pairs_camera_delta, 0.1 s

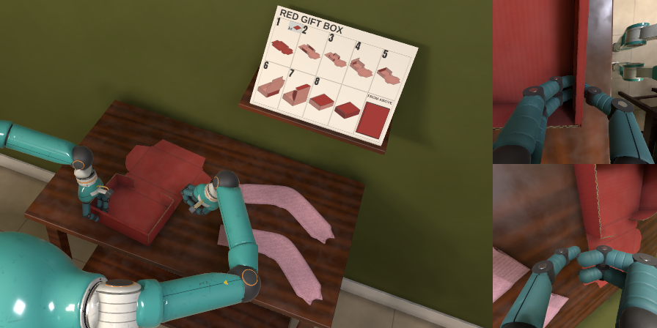R -170 140 1677, -48 37 79, -66 -75 -5, 0, tips 0 0 145, 12 11 108, -12 12 108. L -473 163 1689, 4 77 63, -43 59 -69, 3, tips 0 13 144, 12 -7 146, -12 -7 146. Base. Camera 1455, 13 -66 -74

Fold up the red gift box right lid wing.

R: position x=+15 y=-14 z=+26 rotation rx=+2.0 ry=-0.6 rz=+3.6 thumb thumb_x=+0 thumb_y=+0 thumb_z=+1 index index_x=+0 index_y=+1 index_z=+0 middle middle_x=+0 middle_y=+1 middle_z=+0 | L: position x=-1 y=+1 z=+0 rotation rx=+1.9 ry=+0.9 rz=-0.5 grip=-3 thumb thumb_x=+0 thumb_y=-27 thumb_z=-16 index index_x=+0 index_y=+25 index_z=-15 middle middle_x=+0 middle_y=+22 middle_z=-12 | base forward=+0 left=+0 turn_left=+0.0
